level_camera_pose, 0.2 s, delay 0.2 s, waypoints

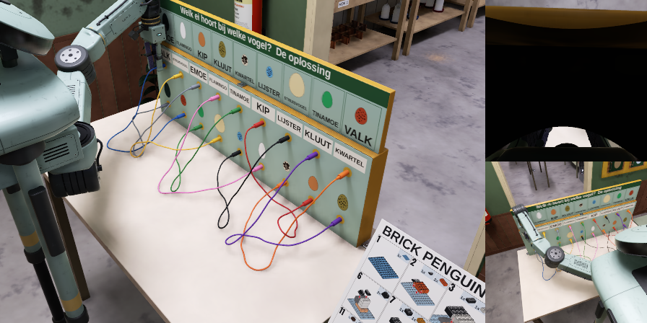R -302 696 1574, 2 100 0, 66 -1 -76, 23. Base. Camera 922, 0 58 82, 100 0 0
R425674644502600500566499424023 B500500500

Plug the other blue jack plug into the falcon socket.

R423667640502600501565499424027
